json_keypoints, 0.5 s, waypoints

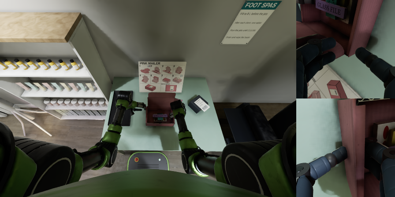R 447 -217 36, 1 21 -98, 2 98 21, 1, tips 0 -4 139, 12 14 147, -12 14 146. L 490 47 126, 7 -69 -72, -7 72 -69, 28, tips 0 23 145, 12 -22 147, -12 -22 147. Base. Head 0 60. Camera 95 0 976, 50 0 -87, 0 -100 0
{"right": {"points": [445.2, -242.2, 153.6, 446.5, -226.9, 34.1, 446.9, -206.2, 38.6], "thumb": [0.0, -4.0, 138.7], "index": [11.5, 14.2, 146.6], "middle": [-11.5, 14.4, 146.1]}, "left": {"points": [482.0, 129.3, 212.7, 488.8, 63.9, 109.5, 492.0, 29.6, 142.5], "thumb": [0.0, 22.9, 145.0], "index": [11.5, -22.1, 146.8], "middle": [-11.5, -21.8, 146.7]}, "base": [0.0, 0.0, 0.000], "head": [0.001, 1.047]}

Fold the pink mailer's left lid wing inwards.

{"right": {"points": [443.9, -239.3, 138.8, 444.2, -224.2, 19.4, 444.6, -204.6, 23.5], "thumb": [0.0, 17.3, 128.0], "index": [11.5, -13.1, 133.7], "middle": [-11.5, -11.8, 133.8]}, "left": {"points": [440.0, 94.9, 220.9, 440.2, 68.9, 101.3, 440.6, 24.4, 120.8], "thumb": [0.0, 23.1, 145.0], "index": [11.5, -22.7, 146.6], "middle": [-11.5, -22.8, 147.4]}, "base": [-0.2, -0.1, 0.000]}
